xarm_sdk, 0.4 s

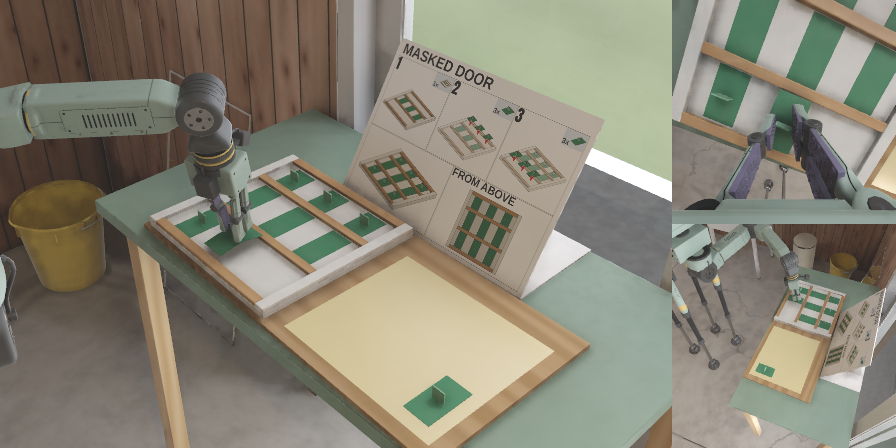R 653 242 68, 17 12 -98, 58 -81 0, 20. Camera 273 -821 854, 39 72 -58, 88 -48 -1
arm.set_servo_cartesian([652.6, 242.0, 67.7, -179.9, -11.9, 35.5])
arm.set_gripper_position(144)

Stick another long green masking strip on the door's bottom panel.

arm.set_servo_cartesian([652.5, 241.1, 54.2, -179.9, -11.9, 35.5])
arm.set_gripper_position(0)
